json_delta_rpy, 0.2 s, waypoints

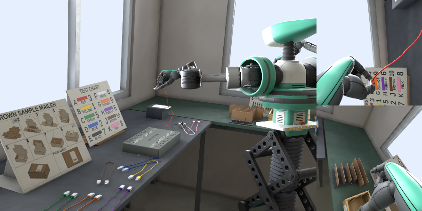R 425 -340 361, 5 14 -99, 100 -5 4, 72, tips 15 -12 123, 15 106 124, 6 44 75, -10 40 66, -21 39 60. L 591 412 257, -6 79 -61, -99 -12 -6, 1, tips 13 -36 125, 16 -58 126, 7 -45 63, -10 -43 57, -21 -41 51. Base. Camera -1364 1530 635, 85 -49 -21, -49 -87 6

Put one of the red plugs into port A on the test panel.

{"right": {"position": {"x": -0.2, "y": 0.0, "z": 0.2}, "thumb": {"thumb_x": -0.2, "thumb_y": 0.2, "thumb_z": 0.1}, "index": {"index_x": 0.2, "index_y": 0.1, "index_z": 0.4}, "middle": {"middle_x": 0.0, "middle_y": 0.0, "middle_z": -0.1}, "ring": {"ring_x": -0.1, "ring_y": 0.3, "ring_z": -0.1}, "little": {"little_x": -0.4, "little_y": 0.0, "little_z": 0.3}}, "left": {"position": {"x": 8.7, "y": 0.5, "z": 70.5}, "rotation": {"roll": -0.5, "pitch": 0.2, "yaw": -8.0}, "grip": 0.00, "thumb": {"thumb_x": 3.0, "thumb_y": -16.0, "thumb_z": -5.0}, "index": {"index_x": 2.8, "index_y": 16.3, "index_z": -6.1}, "middle": {"middle_x": -0.1, "middle_y": 0.0, "middle_z": 0.4}, "ring": {"ring_x": -0.1, "ring_y": -0.3, "ring_z": -0.1}, "little": {"little_x": 0.0, "little_y": -1.0, "little_z": 0.1}}, "base": {"forward": 0.1, "left": 0.0, "turn_left": 0.0}}
